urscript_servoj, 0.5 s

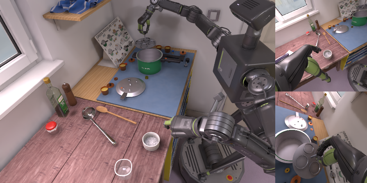R joints 124 75 -109 57 115 -79 -44, 476 -572 266, 0 0 -100, 90 44 0, 14, tips 15 30 124, 24 59 125, 7 60 125, -10 42 56, -22 42 51. L joints 50 76 -17 100 110 -90 1, 404 349 281, -17 -30 -94, -86 50 -1, 96, tips 15 12 123, 23 -106 124, 6 -106 125, -10 -40 66, -21 -39 60. Torso joints 451. Base. Camera 558 769 877, 1 -74 -67, -100 5 -7
servoj([2.1585, 1.3040, -1.8995, 0.9986, 2.0117, -1.3863, -0.7616]) # right
rq_move(217) # right
set_thumb([0.015, 0.030, 0.124]) # right
set_index([0.024, 0.059, 0.125]) # right
set_middle([0.007, 0.060, 0.125]) # right
set_ring([-0.010, 0.042, 0.056]) # right
set_little([-0.022, 0.042, 0.051]) # right
servoj([0.8787, 1.3225, -0.2911, 1.7501, 1.9164, -1.5699, 0.0235]) # left
rq_move(0) # left
set_thumb([0.015, 0.012, 0.123]) # left
set_index([0.023, -0.106, 0.124]) # left
set_middle([0.006, -0.106, 0.125]) # left
set_ring([-0.010, -0.040, 0.066]) # left
set_little([-0.021, -0.039, 0.060]) # left
set_torso([0.451])
set_base([0.000, 0.000, 0.0000])

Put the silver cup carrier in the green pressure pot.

servoj([2.1646, 1.2604, -1.9094, 1.1008, 2.1940, -1.5432, -1.0308]) # right
rq_move(254) # right
set_thumb([0.016, 0.042, 0.120]) # right
set_index([0.023, 0.053, 0.123]) # right
set_middle([0.006, 0.053, 0.122]) # right
set_ring([-0.010, 0.043, 0.055]) # right
servoj([0.8848, 1.3208, -0.2914, 1.7486, 1.9163, -1.5744, 0.0258]) # left
set_middle([0.005, -0.106, 0.125]) # left
set_torso([0.450])
set_base([0.000, 0.000, -0.0002])
